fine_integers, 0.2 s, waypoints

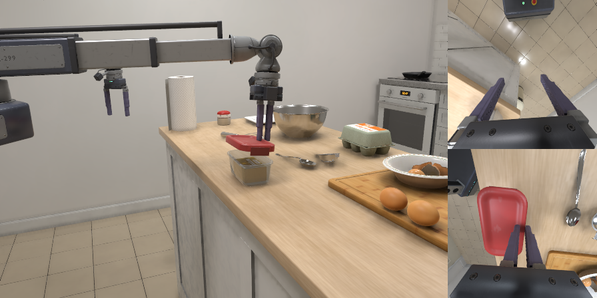R 395 -810 108, -16 2 -99, 65 -75 -12, 11. L 634 -101 106, 0 0 -100, 0 100 0, 80. Camera -563 -1151 352, 87 42 -26, 43 -90 -4
39461,-80991,10787,-28659,-10701,2254,1122,63372,-10083,10558,2,-31409,-30,8000

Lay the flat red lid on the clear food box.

39236,-81237,10802,-28673,-10713,2279,829,63388,-10081,10550,3,-31413,-15,8000
